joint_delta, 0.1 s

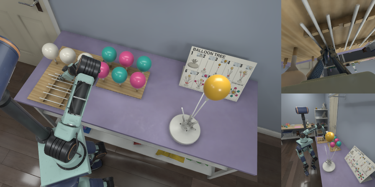R joints -51 59 32 98 39 22 66, 13 597 39, -54 39 -74, -58 -82 0, 5. Torso joints 377. Base. Camera 244 -297 1225, 19 45 -87, 95 -31 5

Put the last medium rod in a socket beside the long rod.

R501489499504501505504495
